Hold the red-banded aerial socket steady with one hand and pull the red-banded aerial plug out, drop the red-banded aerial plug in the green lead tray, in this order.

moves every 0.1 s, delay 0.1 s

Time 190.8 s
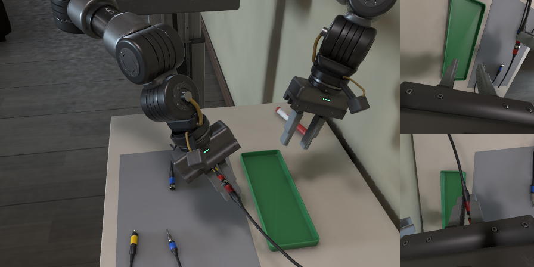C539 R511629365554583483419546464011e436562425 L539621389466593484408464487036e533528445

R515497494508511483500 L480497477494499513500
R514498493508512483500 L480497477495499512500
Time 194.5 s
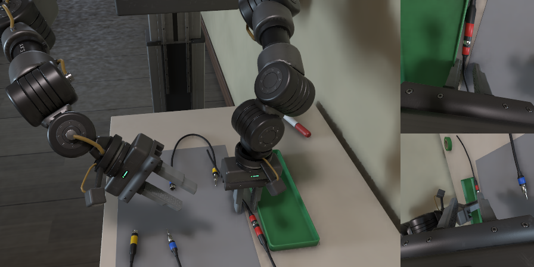C539 R490623358583554487444583492038e407575424 L519656379497600497402496482024e531570443

L492499499499499502500
L491498498499498502500e502504500
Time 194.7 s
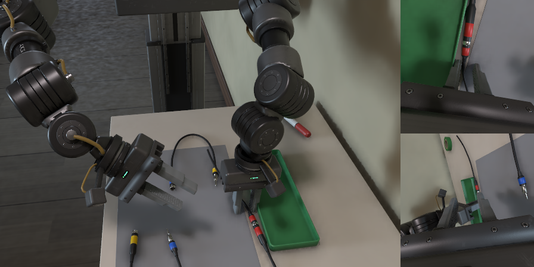C539 R490623358583554487444583492038e407575424 L518657379496600496402495481024e530570443

L491499498499498502500e503505500
L493499498499498502500e503505501
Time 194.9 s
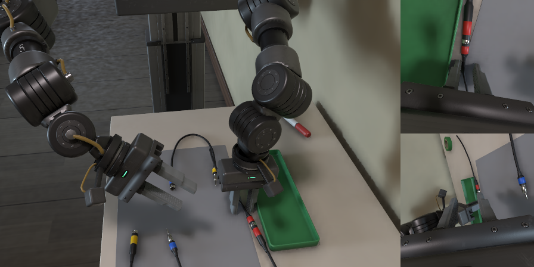C539 R490623358583554487444583492038e406575424 L516656378495600495402494480024e531571443

hold
L498500500
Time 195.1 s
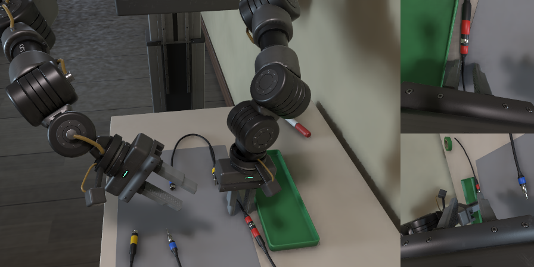C539 R490623358583554487444583492038e406575424 L515656378494600495403493479024e531572443

hold
hold
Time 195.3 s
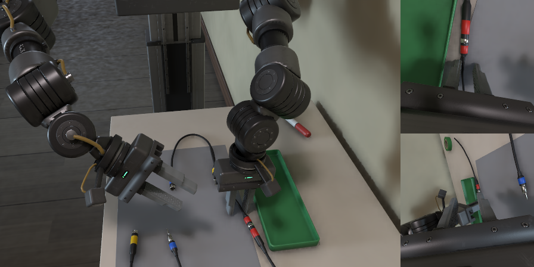C539 R490623358583554487444583492038e406575424 L514656378493600495403492479024e531572443

L501500501
L504500500500498499500
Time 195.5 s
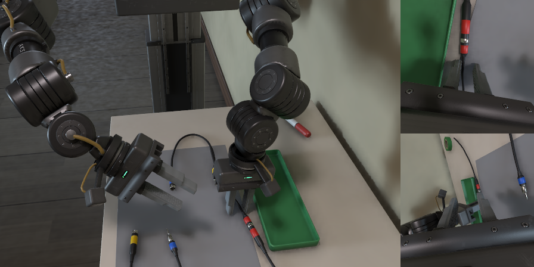C539 R490623358583554487444583492038e406575424 L514656378493600495403492479024e531572443

L507500499500496498500
L509500493498494498500
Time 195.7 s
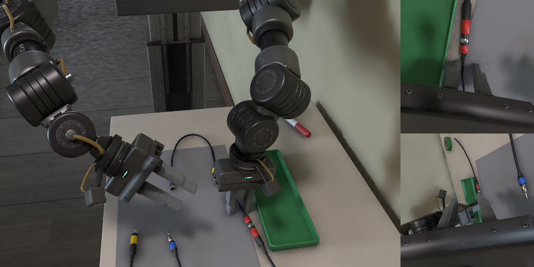C539 R490623358583554487444583492038e406575424 L515656378494600495403493477024e531572443

L509501488496493498500
L507501485495493498500
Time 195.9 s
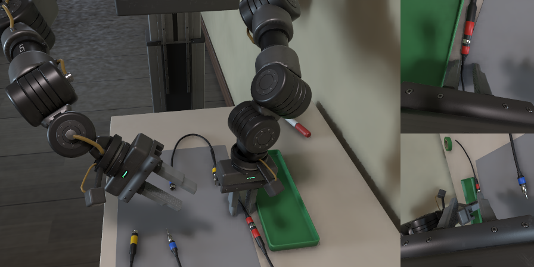C539 R490623358583554487444583492038e406575424 L517656377496600493404494474024e532572443

L506501485496493498500
L504501488497495498500
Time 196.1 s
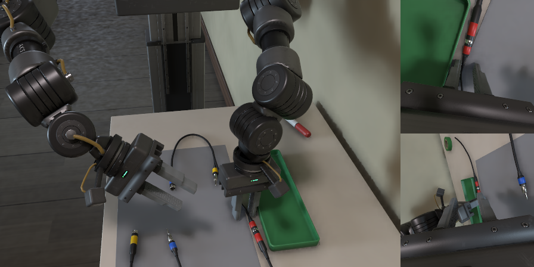C539 R490623358583554487444583492038e406575424 L518656374497599490405494469024e532573443

L503501492497496499500
hold
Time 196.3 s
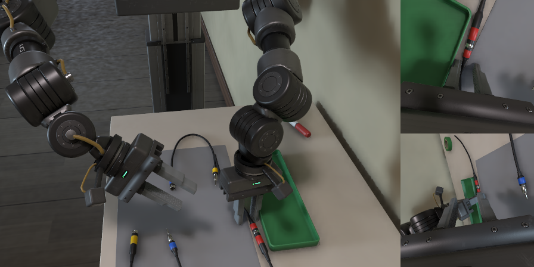C539 R490623358583554487444583492038e406575424 L519657372499599488406495466024e533573443

hold
L500500500
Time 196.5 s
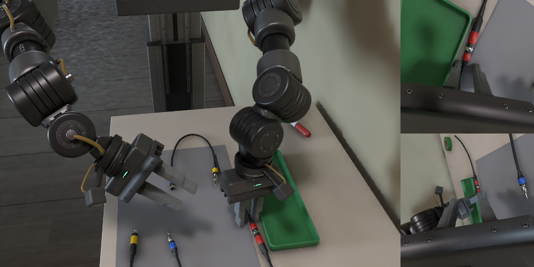C539 R490623358583554487444583492038e406575424 L519657371499599487406495465024e532573443

hold
hold
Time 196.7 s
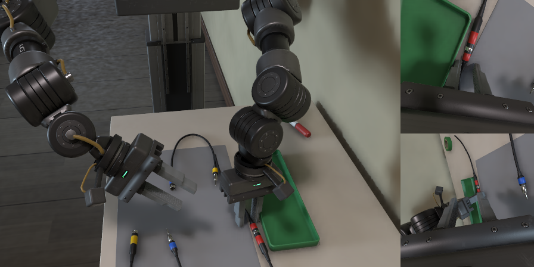C539 R490623358583554487444583492038e406575424 L519657371499599487406495465024e532573443

hold
L500499500500500500476
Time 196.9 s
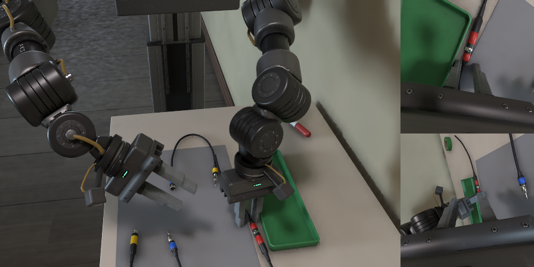C539 R490623358583554487444583492038e406575424 L519657371499599487406495465024e532573443

hold
hold
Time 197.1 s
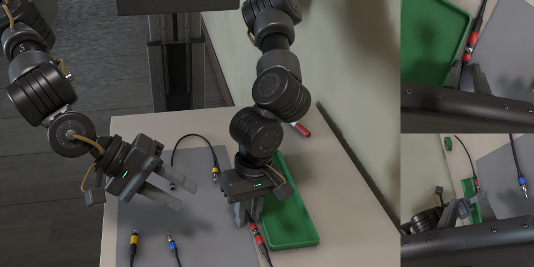C539 R490623358583554487444583492038e406575424 L519657371499599487406495465013e533573443

L499500500
hold
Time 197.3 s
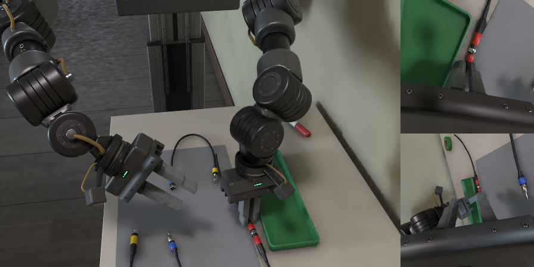C539 R490623358583554487444583492038e407575424 L519657371499599487406495465008e532573443

hold
L499499500500501500500
L499497501500502500500
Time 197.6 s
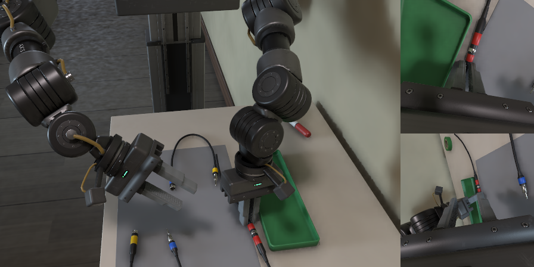C539 R490623358583554487444583492038e406575424 L519657371499599487406495465008e532573443

L497496503501504501500
L494495506501507502500
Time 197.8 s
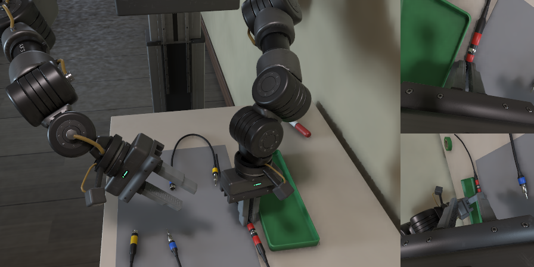C539 R490623358583554487444583492038e406575424 L519656371499599487406495467008e532573443

L492497508502510502500
L492499509502511502500
